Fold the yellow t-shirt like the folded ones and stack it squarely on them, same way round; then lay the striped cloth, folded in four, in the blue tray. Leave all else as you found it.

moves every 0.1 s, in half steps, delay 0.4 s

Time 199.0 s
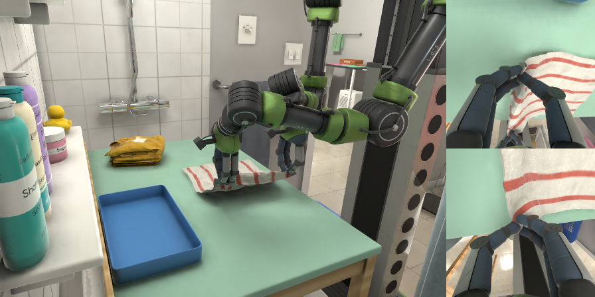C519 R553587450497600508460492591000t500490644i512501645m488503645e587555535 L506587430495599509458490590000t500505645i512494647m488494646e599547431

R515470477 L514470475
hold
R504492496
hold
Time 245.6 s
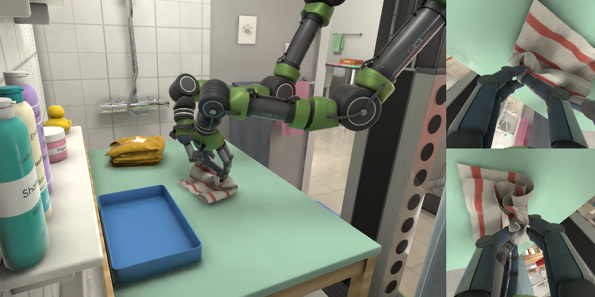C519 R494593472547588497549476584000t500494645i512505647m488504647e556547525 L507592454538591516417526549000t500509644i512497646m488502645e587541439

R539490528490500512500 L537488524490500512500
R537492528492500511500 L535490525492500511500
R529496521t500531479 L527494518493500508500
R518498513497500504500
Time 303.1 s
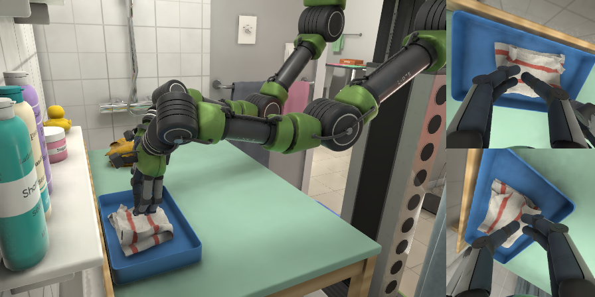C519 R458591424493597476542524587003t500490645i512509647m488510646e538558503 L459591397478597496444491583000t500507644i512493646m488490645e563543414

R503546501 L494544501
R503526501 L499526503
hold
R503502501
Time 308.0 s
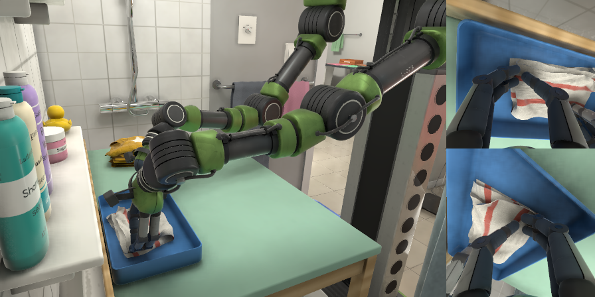C519 R457603423493597476542524587003t500489645i512509646m488509647e539558503 L460603385478597497445490583002t500510646i512491647m488491646e561536407

Ri500502501 Lm500499501
hold
hold
R501498502
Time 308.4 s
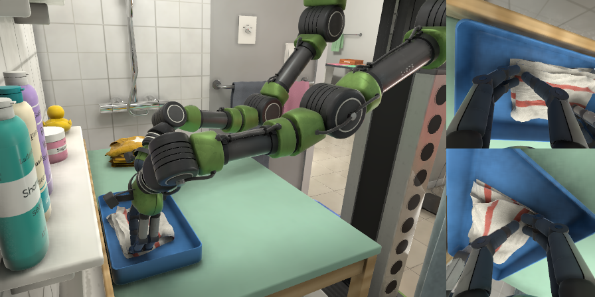C519 R458603423493597476542524587003t500489645i512509646m488509647e539558503 L460604385478597496445490583002t500510646i512491647m488491646e560535407

R498496501m500502500 Lm500498502
R496494500500498500500 L505502502
R493494499498498501500
R489494496496496502500m500500499
R488496495493496504500m500499500 Lm500497501
R488498495493496504500 Lm500496502
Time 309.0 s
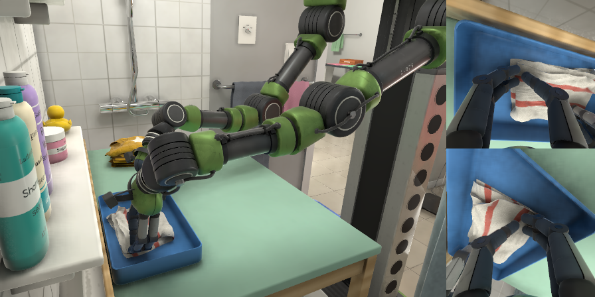C519 R457603423493597476542524587003t500489645i512509647m488510647e538558503 L460604385478597496445490583002t500510646i512491647m488492646e560534407

R488498495493498504500i500499499
R488498495493498504500 Lm500495502
R487498493493498504500
R487498493
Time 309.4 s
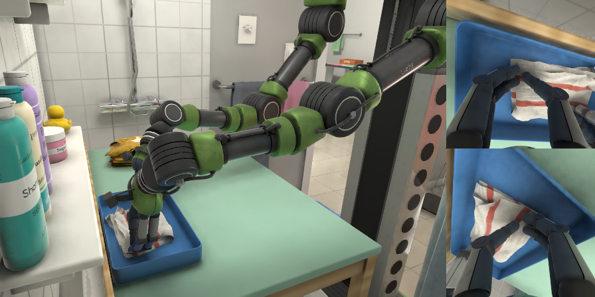C519 R456603422493596474540526588004t500489645i512511647m488510646e537557503 L460604385478597496445490583001t500510646i512491647m488492646e560534407

R487498493495498503500
R487498493495498503500 Lm500495502
R487498493493498504500
R488498495 Lm500494502
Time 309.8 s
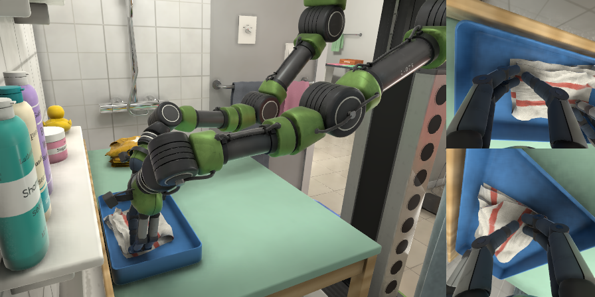C519 R454603421492595471539530587003t500489645i512509646m488510647e536556503 L460604385478597497445490583001t500510646i512491647m488492646e560534407

R487498493495498503500
R487498493495498503500
R487498493495498503500 Lm500494502
R488498495493498504500
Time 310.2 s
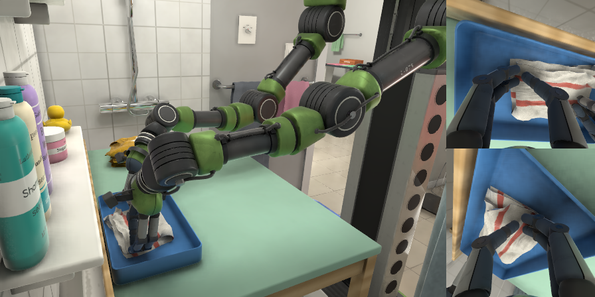C519 R451603420491594468537533587003t500489645i512509646m488510647e534555502 L460604385478597497445490583002t500510646i512491647m488492646e560534407

R488500495493498504500 Lm500494502
R488498495493498504500
R490498494493498504500
R487498493 Lm500494502
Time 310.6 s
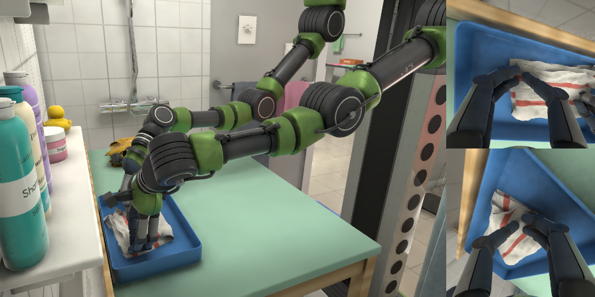C519 R449603418490593465536536586003t500489645i512509646m488510647e533553502 L460604385478597497445490583002t500510646i512491647m488491646e560534407

R487498493496498504500
R487498493495498503500
R490498494493498504500
R490498494493498504500
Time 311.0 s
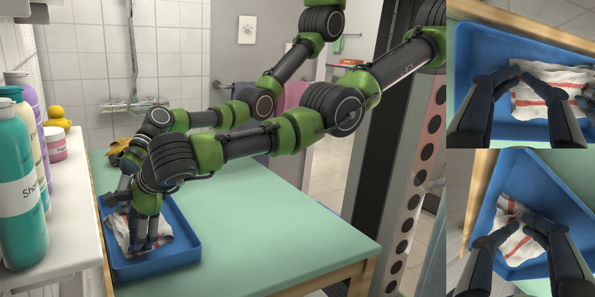C519 R447603417488592462534540585003t500489645i512509646m488510647e531551502 L460604385478597497445490583002t500510646i512491647m488491646e560534407

R490498494493498504500 Lm500494503
R488498495493498504500
R488498495493498504500
R488498495493498504500
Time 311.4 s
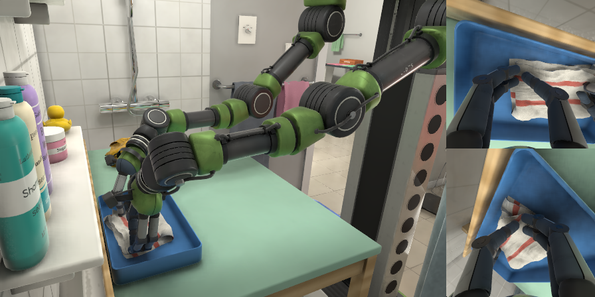C519 R445603416487590459533543584003t500489645i512509646m488510647e530549501 L460604385478597497445490583002t500510646i512491647m488491646e560534407

R487498493493496504500
R490498494
R493498495496498502500
hold
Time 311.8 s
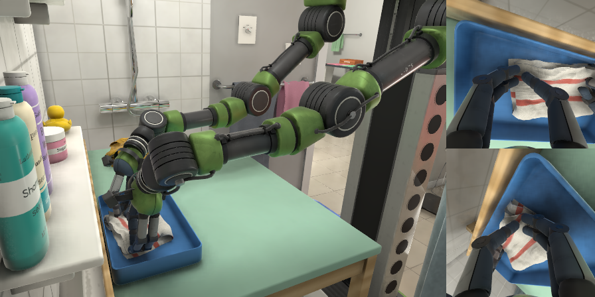C519 R443603415486588455531547583003t500489645i512509646m488510647e528547501 L460604385478597497445490583002t500510646i512491647m488491647e560534407

hold
hold
hold
hold
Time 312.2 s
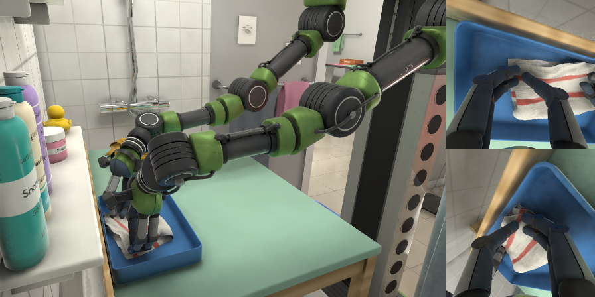C519 R441603413486587453529549582003t500489645i512510646m488510647e525544500 L460604385478597497445490583002t500510646i512491647m488491647e560534407

L505504502
R504496503
R506496504i500500501
L505502502
hold
Ri500499500
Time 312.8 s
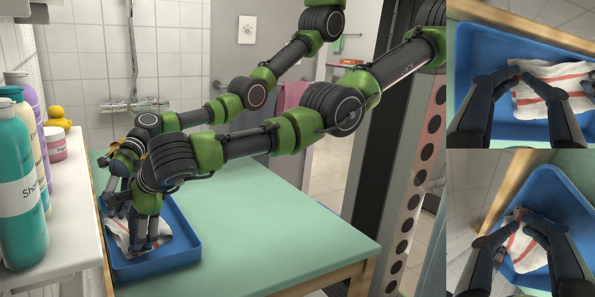C519 R440603413486587453529550582003t500489645i512510646m488510647e525543500 L460604385478597497445490583002t500510646i512491647m488491647e560534407

Lm500494502
hold
hold
R504482503 L508486503
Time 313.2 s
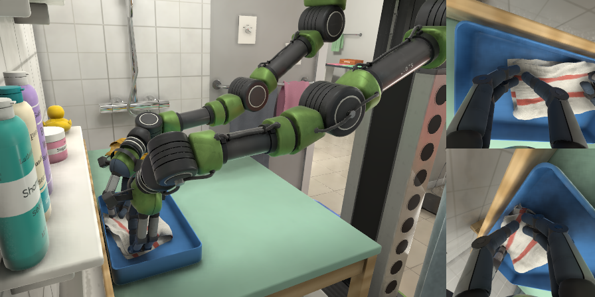C519 R441603413486587453529550582003t500489645i512509647m488510647e526544500 L460604385478597497445490583002t500510646i512491647m488490647e560534407

R505464506 L509470504
R508452507 L509456504
R513448512 L509448504498498501500m500501499
R519450515504502503500 L515450508496496506500m500505498
R525452519506506504500 L522450512495492512500
R535454525509510504500 L533454517495488516500
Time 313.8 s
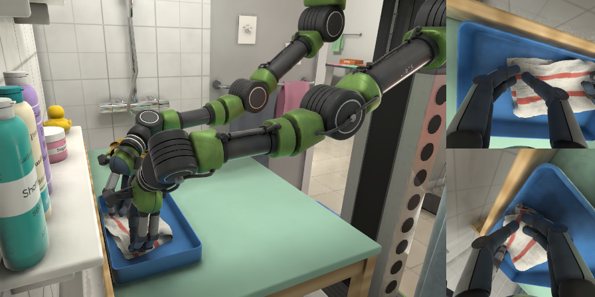C519 R441599414486587453529550582003t500489645i512509647m488510647e527546501 L460601385478597497445490583005t500510646i512491647m488485649e562537408

R546456533511512504500 L544454520496488518500
R557458543511512504500 L557458525494486519500
R568460551513512504500 L568458528494486519500
R576464558513512504500 L577462533494486519500
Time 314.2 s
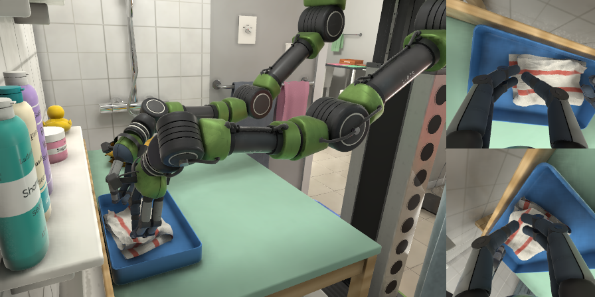C519 R444592416483588455530548582003t500489645i512509647m488510647e532553503 L463593386474596494442490581003t500510646i512491647m488490647e567546410

R577468559513512503500 L578464534493488517500
R559478546508510503500 L561474527496490513500
R537488528
hold
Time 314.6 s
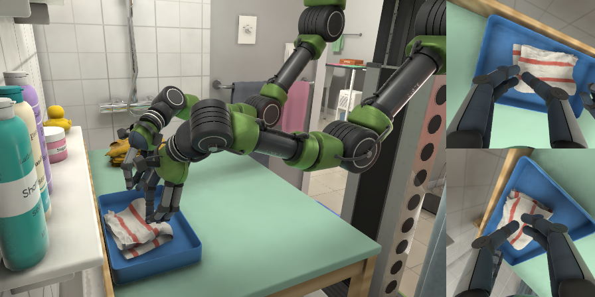C519 R453586423479590462534543583003t500489645i512509647m488510647e541562507 L472587390465593489438486577002t500510646i512491647m488490647e579560416

R504500504 L505498502500500500500
hold
hold
hold
